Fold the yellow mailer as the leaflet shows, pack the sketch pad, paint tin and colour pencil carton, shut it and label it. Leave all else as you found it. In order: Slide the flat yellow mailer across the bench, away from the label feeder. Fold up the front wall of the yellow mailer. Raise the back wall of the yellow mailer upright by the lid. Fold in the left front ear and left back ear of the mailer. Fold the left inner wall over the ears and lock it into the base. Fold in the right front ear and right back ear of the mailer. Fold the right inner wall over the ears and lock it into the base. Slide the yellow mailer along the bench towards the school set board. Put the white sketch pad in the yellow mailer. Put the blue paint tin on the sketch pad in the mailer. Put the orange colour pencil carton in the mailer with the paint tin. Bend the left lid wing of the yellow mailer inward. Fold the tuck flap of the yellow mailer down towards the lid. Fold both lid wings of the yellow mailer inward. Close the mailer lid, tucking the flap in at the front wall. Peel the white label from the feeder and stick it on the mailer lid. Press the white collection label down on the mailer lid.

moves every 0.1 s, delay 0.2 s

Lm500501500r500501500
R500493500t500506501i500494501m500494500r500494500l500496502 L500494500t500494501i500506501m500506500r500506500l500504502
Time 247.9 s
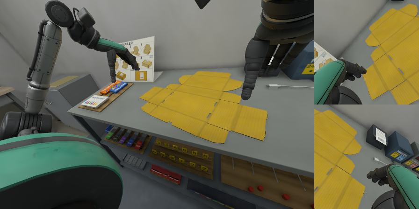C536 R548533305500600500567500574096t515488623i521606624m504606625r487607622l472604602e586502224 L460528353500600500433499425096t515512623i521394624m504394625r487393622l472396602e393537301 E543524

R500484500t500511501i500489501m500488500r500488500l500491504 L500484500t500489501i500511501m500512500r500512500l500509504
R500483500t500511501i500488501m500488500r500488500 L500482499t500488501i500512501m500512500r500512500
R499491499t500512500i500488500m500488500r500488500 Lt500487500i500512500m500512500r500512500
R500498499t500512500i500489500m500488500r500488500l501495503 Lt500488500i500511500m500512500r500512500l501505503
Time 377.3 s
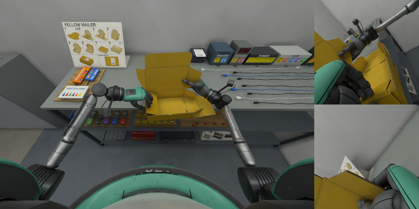C553 R535589359402482506505507600000t518539623i517551624m505553624r487554621l474555610e576596248 L486604327538592509410539481009t517472623i520450622m504446623r488443622l472441610e411593249 E500550

R500500501500500500500i500484492 L500500501t499492499i500506500m501506500r500503499l500504500
Ri494482491 Li500506499m501505500r500503498
Lt499495500i500505499m500505500
Ri499484492l501497499 Lr500501499
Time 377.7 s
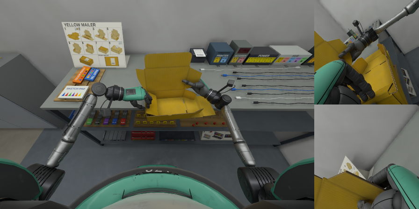C553 R535589359402482506505506600000t516539623i522551625m505553624r488553621l474554609e576596248 L486604327539592508410540481008t516475624i521453624m504450625r487450622l472450610e411593250 E500550

hold
Lm501504498
R497506499498499499500 L500503501500500500500i499502499
R495511498497499499500 L500504501
R495512498496499499500 L500504501500502499500t499495499i500501500m500504498
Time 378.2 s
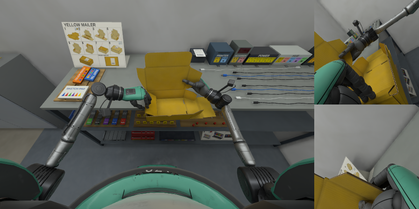C553 R535589359402482506505506600000t515539623i519551625m505553624r487553621l473554609e575596248 L486604327539592508410540481008t516476625i521455624m504451626r487451621l472451610e411593250 E500550

R495512498 L499504502500504497500t499496499
Rt502525488i500487493r500497499l499498499 L497504502500506496500t500497499i501500500m500503499
L497504502500506496500t499498499m500502499
L496504502500504496500t499499500i499500500
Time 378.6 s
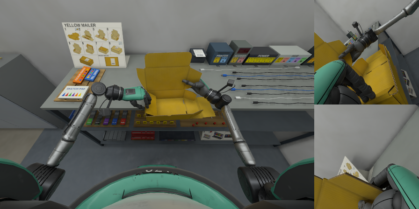C553 R535589360402482506505508600000t516539623i519551624m505553624r488553621l474555609e575596249 L486604327541591508410541484008t516476624i521454624m504452625r487451621l472451610e411593251 E500550

L496504502500503495500i499500500m500501500
L496504501500502495500t499499500
L496504501500502495500
L496504502500501495500i500501500
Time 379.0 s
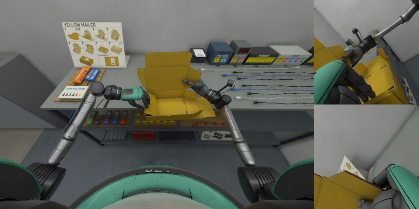C553 R535590359402482506505508600000t519540623i517552624m505553624r487554621l474555609e575596248 L485604327547588505412547490009t516477624i521453625m504452625r487451621l472451610e412593251 E500550

L497504502500501495500
L497504502500501497500
hold
hold
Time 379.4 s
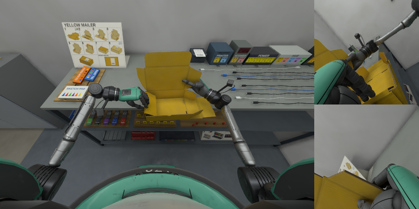C553 R535590359402482506504508600000t519540623i517552624m505553624r487554621l474555609e575596248 L484604327553584505416554492010t516476624i521452625m504451626r487451621l472451610e412593250 E500550

R496510498 L499504502500500502500i500501500
R496511496 L499504503499500504500m500501500
R496512495 L499505504499500505500t500501500i499500500m500499500
R496513495 L499505504499500505500i500499500r500499500l500499500
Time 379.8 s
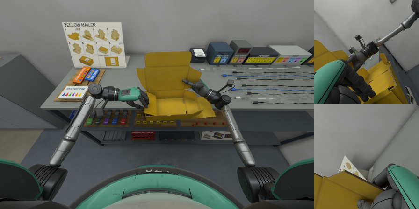C553 R535590359402482506504508600000t519540623i517552624m505553624r487554621l474555609e575596248 L484604327554584505416554493010t516476624i521451625m504451626r487451621l472451610e412593250 E500550

L499505504499500505500t500502500i500499500m500499500r500498500l500498500
L500505504499501505500t500503500i500498500m500498500r500497500l500497500
L500505505499501505500t500505500i500497500m500497500r500496500l500495500
L499505505499500505500i500486500m500488499r500490500l500490500
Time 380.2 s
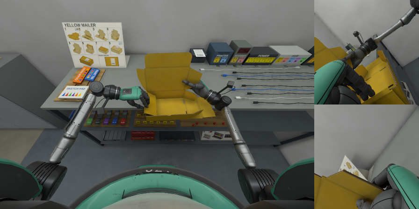C553 R535590358402482506505507600000t520540623i517552624m505553624r487554621l475555609e575596247 L484604328549587504413549493013t515477624i521450625m504449627r487450621l472450610e412592252 E500550

Lt500499500i500481498m501487499r501492499l500488500
Lt500496500i500482496m500489499r500492500l500492500
Lt500494500i500487497m500496499r500493501l500493500
Lt500495500i500500501
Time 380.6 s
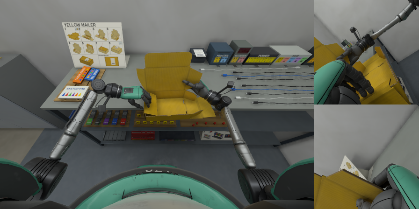C553 R535590358402482506504508600000t521540623i517552624m505553624r487554621l475555609e575596247 L484605329544590503410544494027t515481624i521439625m504438626r487441621l473440610e412592254 E500550

Lt500487498i500501502m500503499r500499500l500498500
Lt502477494i500508500m500506498
L501502501500500502500t502474492i500509498m500507498
L501503501500500504500t501488497i500505499
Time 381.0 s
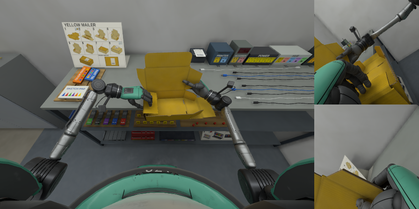C553 R535590358402482506505508600000t521540623i517552624m505553624r487554621l474555609e575596247 L484606329544590503410544493028t515476624i521430625m504434625r487435622l473433610e412592254 E500550

L502504501500500505500t500497500i500499501m500506499r500502500l500502500
L503505501499500505500t499499500
L503507501499500506500t499499500
L503508501499500506500m500502500
